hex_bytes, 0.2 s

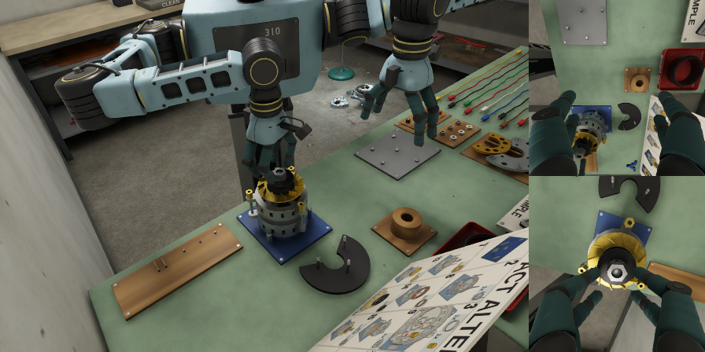R -23 444 546, 0 100 0, -60 0 -80, 42, tips 18 -29 131, 19 29 131, -19 28 131, -19 -29 131. L 225 371 568, 0 100 0, 59 0 -81, 109, tips 19 63 132, 19 -62 132, -19 -63 131, -19 62 131. Base. Camera 611, -6 65 76, 100 9 0

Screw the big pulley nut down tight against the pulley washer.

8148668008017FD28E9FC800800800800800800800800800800800800800800800800800800074800800800800800800800800800800800800800800800
